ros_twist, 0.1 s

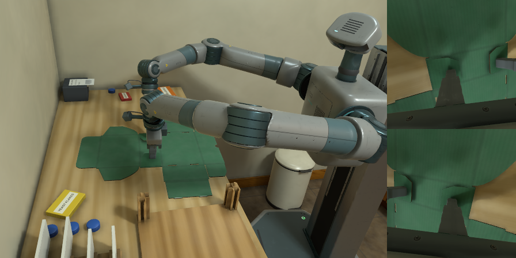R 723 -110 22, -3 31 -95, 11 -95 -31, 0. L 708 33 23, 3 -31 -95, 10 -95 31, 0. Base. Camera 662 1002 711, -8 -86 -51, -100 6 7

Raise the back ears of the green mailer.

right_twist: {linear: {x: 0.005, y: 0.003, z: 0.157}, angular: {x: 0.00, y: 0.00, z: 0.00}}
right_gripper: {position: 0.000}
left_twist: {linear: {x: 0.005, y: -0.004, z: 0.153}, angular: {x: 0.00, y: 0.00, z: 0.00}}
left_gripper: {position: 0.000}
cmd_vel: {linear: {x: 0.000, y: 0.000}, angular: {z: 0.00}}
